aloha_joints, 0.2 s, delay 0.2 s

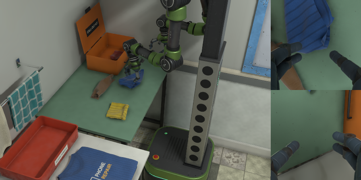R joints 10 -30 121 -2 -103 -9, 303 -253 131, 46 -1 -89, 89 -1 46, 59, tips 0 -39 145, 12 38 147, -12 38 147. L joints -28 -7 96 -1 -114 -3, 368 71 86, 22 -13 -97, -84 48 -26, 49, tips 0 34 145, 12 -33 146, -12 -33 147. Torso joints 799. Base. Camera -290 1824 1401, 27 -75 -60, -94 -34 1
[-0.482, -0.118, 1.669, -0.019, -1.988, -0.046, 0.39, 0.000, 0.034, 0.145, 0.012, -0.033, 0.146, -0.012, -0.033, 0.147, 0.170, -0.529, 2.103, -0.035, -1.791, -0.160, 0.47, 0.000, -0.039, 0.145, 0.012, 0.038, 0.147, -0.012, 0.038, 0.147, 0.799, 0.000, 0.000, 0.000]

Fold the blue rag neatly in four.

[-0.501, -0.095, 1.622, -0.036, -1.998, -0.080, 0.30, 0.000, 0.029, 0.145, 0.012, -0.028, 0.146, -0.012, -0.028, 0.146, 0.007, -0.441, 2.013, 0.065, -1.862, 0.182, 0.35, 0.000, -0.028, 0.144, 0.012, 0.029, 0.146, -0.012, 0.029, 0.146, 0.799, 0.000, 0.000, 0.000]
